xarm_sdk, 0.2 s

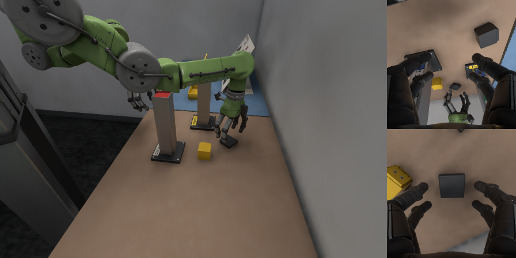R 536 -245 60, -1 0 -100, 99 16 -1, 73, tips 18 -45 147, 18 45 147, -18 45 147, -18 -45 147. L 311 -3 145, 24 -21 -95, 81 59 8, 64, tips 18 40 147, 18 -40 147, -18 -40 146, -18 40 147. Base. Camera 127 -647 492, 42 68 -60, 85 -52 -1
right.set_servo_cartesian([536.4, -245.3, 59.9, -179.4, 0.0, 99.2])
right.set_gripper_position(495)
right.move_thumb(18.4, -44.8, 146.7)
right.move_index(18.4, 44.6, 147.0)
right.move_middle(-18.4, 44.8, 146.5)
right.move_ring(-18.4, -44.8, 146.9)
left.set_servo_cartesian([311.4, -3.3, 145.2, 175.4, 18.2, 124.7])
left.set_gripper_position(433)
left.move_thumb(18.4, 40.3, 146.5)
left.move_index(18.4, -39.9, 146.9)
left.move_middle(-18.4, -40.1, 146.1)
left.move_ring(-18.4, 39.8, 146.6)
base.move(0.0, 0.0, 0.0)

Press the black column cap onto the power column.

right.set_servo_cartesian([536.6, -245.2, 57.2, -179.9, 0.1, 99.1])
right.set_gripper_position(496)
right.move_thumb(18.4, -44.9, 146.7)
right.move_index(18.4, 44.9, 147.0)
right.move_middle(-18.4, 44.6, 146.9)
right.move_ring(-18.4, -45.0, 146.9)
left.set_servo_cartesian([311.3, -3.3, 145.3, 175.4, 18.1, 124.7])
left.set_gripper_position(436)
left.move_thumb(18.4, 40.9, 146.8)
left.move_index(18.4, -40.2, 146.9)
left.move_middle(-18.4, -40.2, 146.0)
left.move_ring(-18.4, 40.2, 146.9)
base.move(-0.1, 0.0, 0.0)
